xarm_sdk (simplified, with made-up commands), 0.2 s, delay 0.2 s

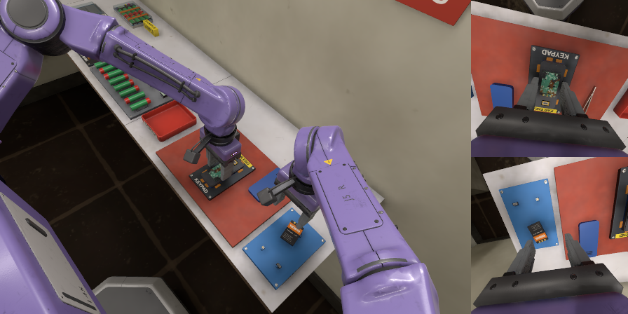R 512 -183 864, -1 0 -100, 9 100 0, 60. L 493 23 827, 0 0 -100, 9 100 0, 44. Base. Camera 215 -264 1406, 46 39 -80, 71 -70 6
right.set_servo_cartesian([512.1, -182.8, 864.2, 180.0, -0.4, 174.6])
right.set_gripper_position(543)
left.set_servo_cartesian([492.7, 23.2, 826.9, -179.9, -0.1, 174.9])
left.set_gripper_position(394)
base.move(0.0, 0.0, 0.0)

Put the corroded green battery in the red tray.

right.set_servo_cartesian([511.9, -182.7, 864.3, 180.0, -0.4, 174.6])
left.set_servo_cartesian([493.0, 23.2, 822.0, -179.9, -0.1, 174.9])
base.move(-0.1, 0.0, 0.0)
